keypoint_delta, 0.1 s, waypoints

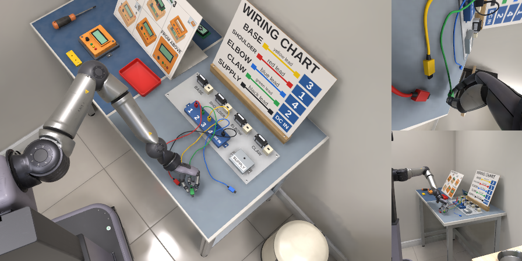R 13 1253 358, 12 71 -69, 99 0 17, 3, tips 13 28 104, 13 51 105, 6 37 54, -8 35 48. Base. Camera 1286, 2 91 42, 100 -2 0

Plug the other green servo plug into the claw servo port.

R512442501483500500474500494t500503499i500497499m500500502r500500500 B500500500
